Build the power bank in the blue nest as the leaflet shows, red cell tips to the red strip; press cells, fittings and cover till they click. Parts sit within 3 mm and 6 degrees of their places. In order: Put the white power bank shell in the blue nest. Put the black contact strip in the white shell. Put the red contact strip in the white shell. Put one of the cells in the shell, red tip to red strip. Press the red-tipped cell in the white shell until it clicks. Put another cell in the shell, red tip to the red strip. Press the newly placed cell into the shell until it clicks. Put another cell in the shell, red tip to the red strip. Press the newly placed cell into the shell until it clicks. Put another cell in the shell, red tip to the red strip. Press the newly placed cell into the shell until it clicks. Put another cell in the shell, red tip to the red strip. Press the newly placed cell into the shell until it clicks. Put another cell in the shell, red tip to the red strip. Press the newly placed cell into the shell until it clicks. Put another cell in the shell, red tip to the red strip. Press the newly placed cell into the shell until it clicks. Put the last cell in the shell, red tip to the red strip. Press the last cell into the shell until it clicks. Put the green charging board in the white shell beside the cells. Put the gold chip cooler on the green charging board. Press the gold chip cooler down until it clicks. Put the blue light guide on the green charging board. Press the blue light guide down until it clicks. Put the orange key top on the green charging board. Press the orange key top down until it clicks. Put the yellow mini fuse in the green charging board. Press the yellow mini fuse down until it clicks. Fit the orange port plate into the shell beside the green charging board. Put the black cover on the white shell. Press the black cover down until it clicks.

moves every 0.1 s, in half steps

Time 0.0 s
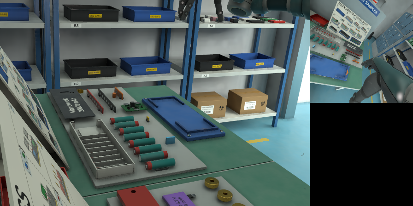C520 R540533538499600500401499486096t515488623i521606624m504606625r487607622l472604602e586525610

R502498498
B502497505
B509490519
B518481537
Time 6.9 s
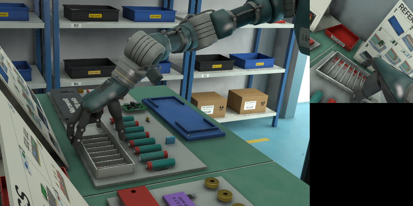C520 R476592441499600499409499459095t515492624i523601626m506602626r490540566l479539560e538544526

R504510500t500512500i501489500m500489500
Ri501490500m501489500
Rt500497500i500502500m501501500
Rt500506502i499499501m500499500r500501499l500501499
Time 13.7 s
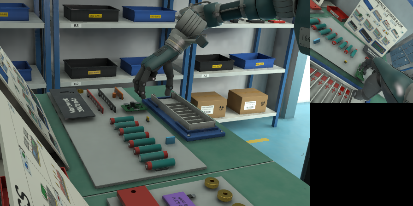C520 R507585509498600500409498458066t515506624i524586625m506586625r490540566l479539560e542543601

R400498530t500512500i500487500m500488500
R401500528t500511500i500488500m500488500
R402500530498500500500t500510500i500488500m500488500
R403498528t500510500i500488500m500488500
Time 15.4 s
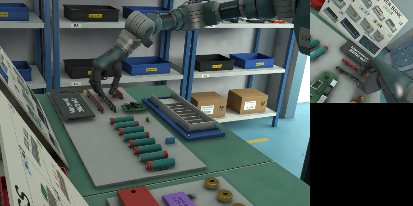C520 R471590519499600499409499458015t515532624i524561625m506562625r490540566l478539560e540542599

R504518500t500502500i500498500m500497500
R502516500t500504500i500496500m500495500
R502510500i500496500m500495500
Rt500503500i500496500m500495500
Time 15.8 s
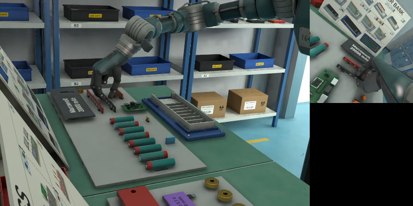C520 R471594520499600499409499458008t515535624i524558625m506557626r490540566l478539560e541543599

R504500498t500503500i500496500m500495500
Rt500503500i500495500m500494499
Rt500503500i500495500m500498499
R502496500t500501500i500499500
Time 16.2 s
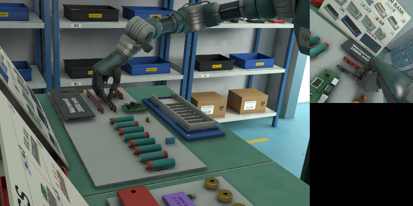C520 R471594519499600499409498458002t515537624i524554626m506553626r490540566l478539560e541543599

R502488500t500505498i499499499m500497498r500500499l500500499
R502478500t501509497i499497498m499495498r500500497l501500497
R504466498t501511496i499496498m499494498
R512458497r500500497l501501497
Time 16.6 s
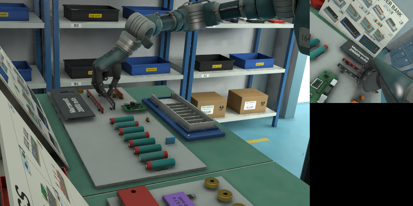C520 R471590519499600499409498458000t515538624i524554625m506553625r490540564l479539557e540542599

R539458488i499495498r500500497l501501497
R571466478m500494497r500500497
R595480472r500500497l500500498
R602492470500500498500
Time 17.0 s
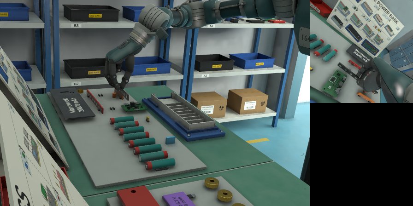C520 R483584516498600499409498458000t515539624i524554625m506553625r491540560l479540554e542540602

R604500470r500501497l500500498
R602502468e502504502
R602500468
R604498468r499501498l500501499
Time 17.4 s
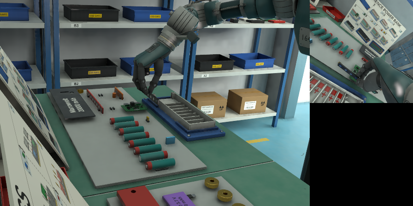C520 R504584510499600499409498458000t515539624i524554625m506553625r491541558l479540552e542542603

R604500468
R604500468
R600500470r500502499l500501499
R595500472
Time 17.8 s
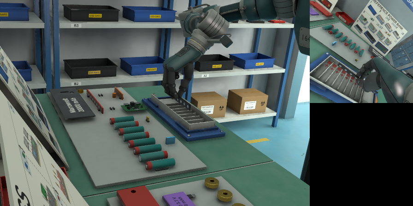C520 R523584504499600499409498458000t515539624i524554625m506553625r490542556l478541551e541547597

R575504477
R553508483
R527510490
R512510497
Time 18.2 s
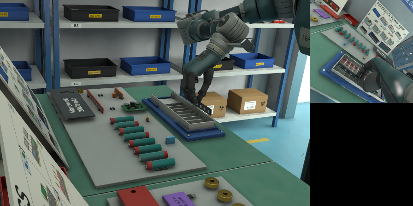C520 R537585501499600499409499458000t515539624i524554625m506553625r490543556l478542551e540552591

R504508500e500496506
hold
hold
hold
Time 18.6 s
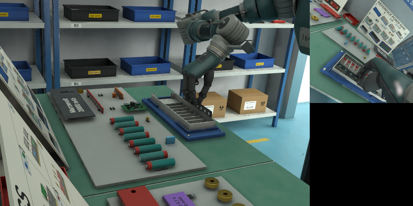C520 R537587501499600499409499458000t515539624i524554625m506553625r490543556l478542551e540551591

R504502498502492508500
R506506496505488512500
R508512496505490510500
R506514498
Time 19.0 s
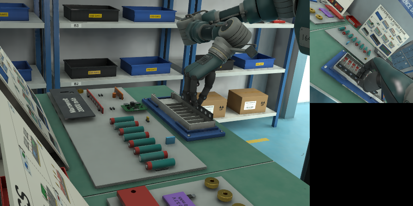C520 R537588500494600501412495453000t515539624i524554625m506553625r490543556l478542551e540552591

R506510498
R506504498
R508500498
R508500498498500500500
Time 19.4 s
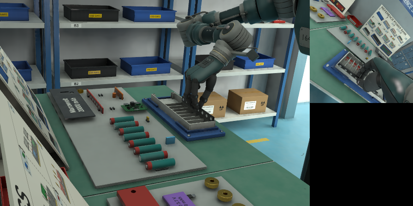C520 R538589500494600501412495453000t515539624i524554625m506553625r490543556l478542551e541553590

R506502500492500496500
R504502502488500493500
R504500502490500495500
Rt500507498i499496499m500496498
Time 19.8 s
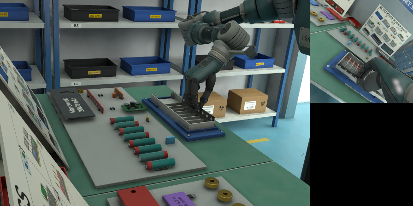C520 R539590500497600495412495453000t515539624i524554625m506553625r490543556l478542551e542553594

Rt500502499i500499499m500498499
Rt500499500i500501500m500501500
Rt500499500
Rt500498500i500502500m500502500
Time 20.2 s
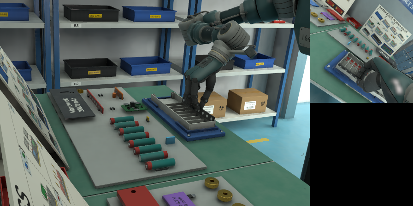C520 R539590500497600494412495453003t515537624i524555625m507554626r490543556l478542551e543553595

Rt500498500i500502500m500502500
Rt500497500i500504500m500504500
Rm500506500r500499502l500499501
Ri500503500r500496503l501498505
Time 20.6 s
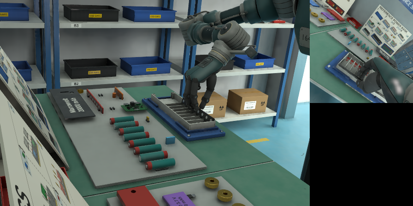C520 R539590500497600494412495453010t515534624i524559625m507558625r490543556l478541551e543553595

Rr500499505l500499504
Rr500499503l501498504
Rr500501505l500499504
Rt500499501l501499504
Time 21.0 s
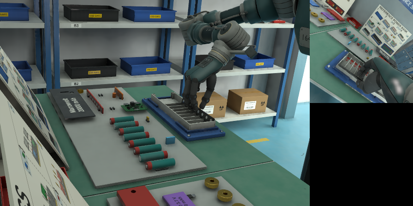C520 R539590500497600494412495453012t515534624i524560625m507561625r490541561l479539556e543553595

Rr500501503
Rr500500502
R502496500
R500484504502502500500
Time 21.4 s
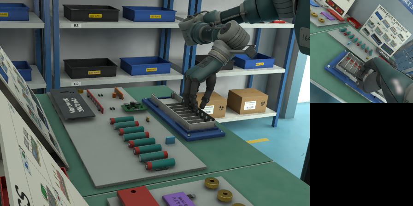C520 R539589500497600495412495453013t515533625i524560625m507561626r490541565l479539559e543552595

R501474512504504500500t500498500i500503501m500502500r500499501
R499480522504506498500t500492500i500508501m500508500
R498494530506508498500t500489500i500511500m500511500
R499502524506506498500
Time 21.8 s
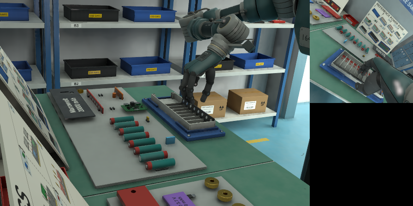C520 R538586505498600498410497457031t515524625i524569626m507570625r490540566l479539559e542550597

R503508510
R504514502
R504520500
R504522500
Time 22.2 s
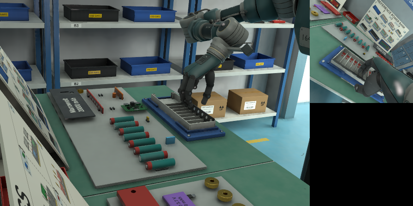C520 R538590506499600499410498457036t515522625i524572625m507572626r490540566l479539559e543551598

R506522500
R508514502e502500506
R510504503e500494508
R512498503
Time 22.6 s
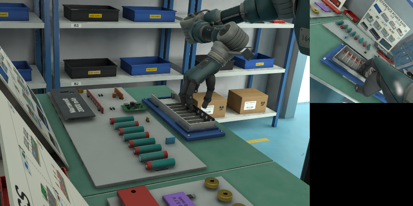C520 R539592507499600499410498457036t515522625i524572625m507572626r490540566l479539559e544551599

R512498503
R510500499
R508500496
R508500494i499499500
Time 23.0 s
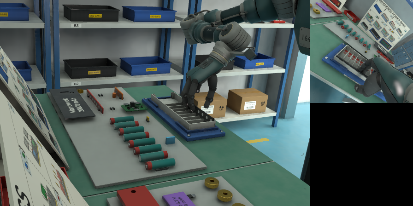C520 R541592507499600499410498457037t515522625i524573626m507573626r490540566l479539559e544552598

R506500494
R498500492
R491496490m499498500
R492482494
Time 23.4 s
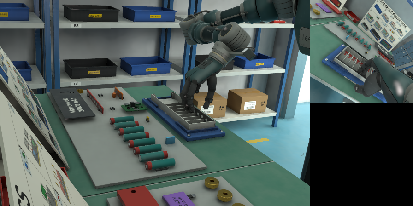C520 R540592505499600499410498457036t515521625i523572626m506572626r490540566l479539559e543552597

R496472498m500500499
R500478500
Rm500501500
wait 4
R502500498
hold
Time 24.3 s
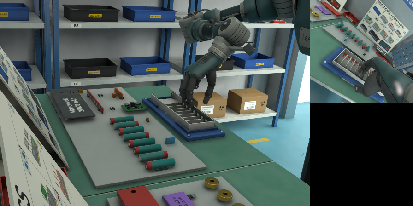C520 R539588505499600499410498457036t515521625i523572626m506573625r490540566l479539559e543551597

hold
hold
R488488501
R470478502t500504500i500497500m500497500
R436482508500502500500t500506500i500491500m500492500
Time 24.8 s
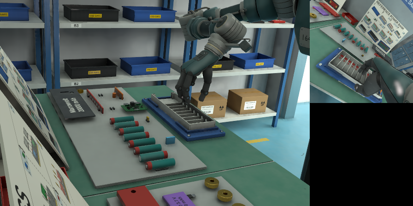C520 R535586506499600499410498457033t515523625i523570626m506571625r490540566l479539559e542549597

R407492514t500506500i501495500m500490500
R393498516t500506500i500494500m500495500
R391498517t500503500i500498500e503474522
R391498517t501505498i500496499m500498499e499474514
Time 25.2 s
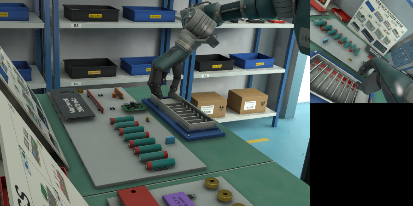C520 R515585508499600499409499458020t515529625i524564626m506564625r490540566l479539559e543544602

R393498514t500503500i500498500m500498500
R393498514t500504499i500498499m500498499
R393498514t500506498i499497499m500497499r500500498l500501498
R391498517t500499500i500500501m501500500r499500500l500500501
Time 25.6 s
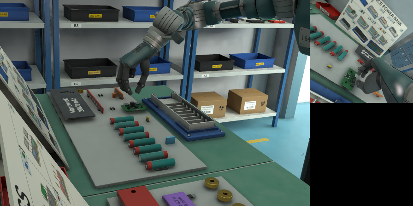C520 R489585512499600499409499458010t515536623i523560624m506561624r490540565l479539558e541541601

R393498516i500501501r500500501l500500501
R395498514m500501501
R403502514
R424512511500502500500
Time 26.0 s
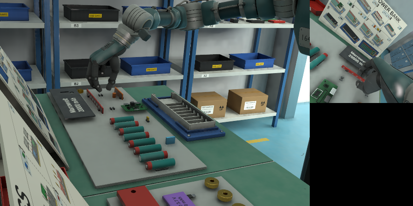C520 R467585515500600499409499458015t515532624i523562626m506562625r490540566l479539560e538541595

R452522507
R480522501
R496516500500500502500e500500498
hold
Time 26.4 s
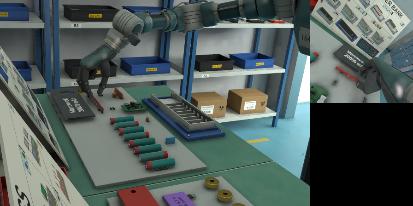C520 R462589516500600498409499458015t515532624i523562626m506562625r490540566l479539560e537542592

hold
hold
R502512500
R502522500t500502500i500497500m500497500
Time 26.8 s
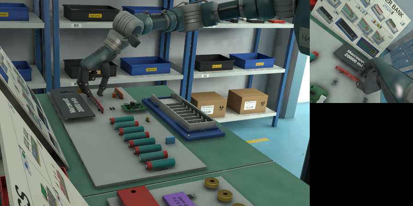C520 R462591516500600499409499459015t515532624i523562626m506562625r490540566l479539560e537542592

R504524498t500505500i500495500m500495500
R504514498i500494500m500495500
R504506500500500502500t500504500i500494500m500495500
R502500500t500504500i500494500m500495500
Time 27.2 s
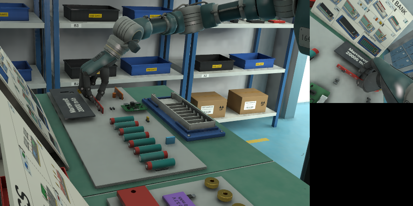C520 R462594516499600498409499459003t515537624i524555626m506555626r490540566l479539560e537543592

Ri500495500m500495500
Rt500501499i500498499m500499499
Rt500505498i499497498m500498498r500500499l500500499
R504490500t501510496i499495497m500497497r500500497l500500497
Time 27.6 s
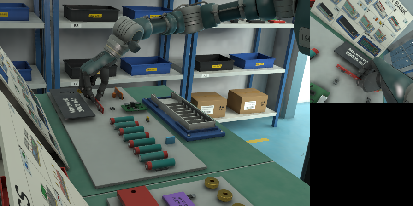C520 R462594516499600498409499459001t515537624i524553626m506553625r490540566l479539559e537543592

R504476498t501511496m500496498l501500497
R504460498i499494498r500500497
R512452495r500500497l501501497
R545458483t501509497
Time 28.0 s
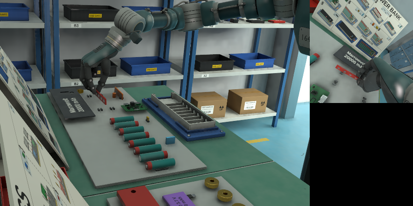C520 R464586515499600498409498459000t515539623i524553625m507554625r491540562l479540555e537541592

R580470469r500500497l500500498
R602484462m499495498r500500497l500500498
R608494459
R610500457r499501497l500501498e504506506
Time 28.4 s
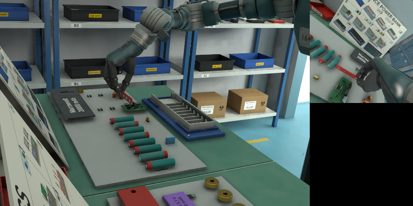C520 R484583508498600498409498459000t515538623i524553625m506554625r491540559l479540553e538542596

R610500457
R608500457
R610500459r500501499l500501499
R608500459
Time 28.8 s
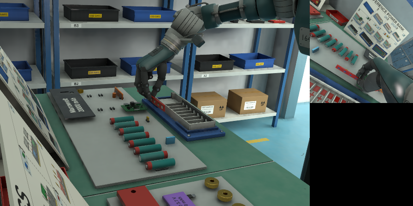C520 R507584500498600498409498459000t515538623i524553625m506554625r490541557l478541551e538544594

R602500460
R582504467r500502499
R561506476e495510478
R533510488500498500500
